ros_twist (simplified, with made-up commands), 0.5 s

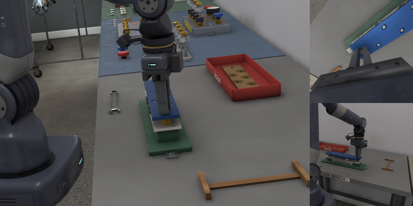R 432 -46 87, 1 0 -100, 9 100 0, 12. Base. Camera 620 -1034 454, -19 92 -34, 98 17 -9

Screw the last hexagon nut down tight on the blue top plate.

twist: {linear: {x: 0.000, y: 0.000, z: -0.001}, angular: {x: 0.01, y: 0.00, z: -2.01}}
gripper: {position: 0.000}
cmd_vel: {linear: {x: 0.000, y: 0.000}, angular: {z: 0.000}}
